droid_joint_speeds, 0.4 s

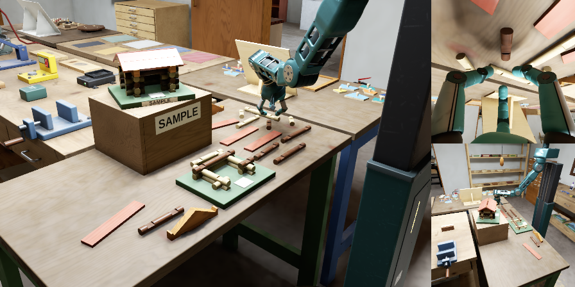R joints 24 28 64 -32 -103 -26, 492 -284 65, 29 -38 -88, 96 15 25, 38, tips 0 -28 152, 23 14 152, -23 13 152. Torso joints 824. Base. Camera -366 979 648, 61 -66 -44, -73 -68 1

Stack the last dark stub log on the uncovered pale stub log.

[-0.01, 0.04, -0.11, -0.02, 0.04, -0.02, 0.74, 0.000, 0.000, 0.000, 0.000, 0.000, 0.000, 0.000, 0.000, 0.000, 0.000, 0.000, 0.000, 0.000]
